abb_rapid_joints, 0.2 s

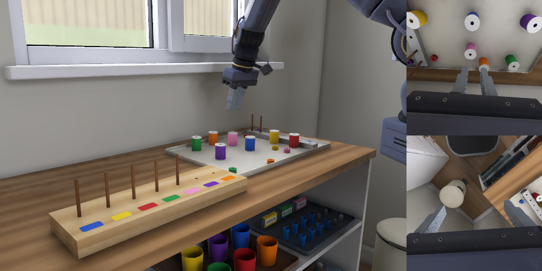R joints -45 27 -9 102 -13 64 43, 377 -10 292, 0 0 -100, 0 100 0, 110. L joints 40 35 14 88 -44 39 34, 501 486 139, 21 15 -97, -58 82 0, 22. Torso joints 541. Base. Camera -527 665 289, 97 -8 -23, -8 -100 0
T_ROB_R: MoveAbsJ [-44.7,27.2,-9.3,101.5,-13.2,64.2,43.0], vmax, fine, tool0;
T_ROB_R: g_MoveTo 110.0;
T_ROB_L: MoveAbsJ [39.7,35.4,14.3,88.3,-44.1,39.2,33.7], vmax, fine, tool0;
T_ROB_L: g_MoveTo 22.4;
Set_torso [541.1];
Set_base [0.0,0.0,0.0];

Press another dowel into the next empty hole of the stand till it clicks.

T_ROB_R: MoveAbsJ [-44.6,27.3,-9.3,101.6,-13.2,64.1,43.0], vmax, fine, tool0;
T_ROB_L: MoveAbsJ [35.0,40.1,16.0,83.5,-45.8,42.0,32.9], vmax, fine, tool0;
Set_base [0.0,0.1,0.0];
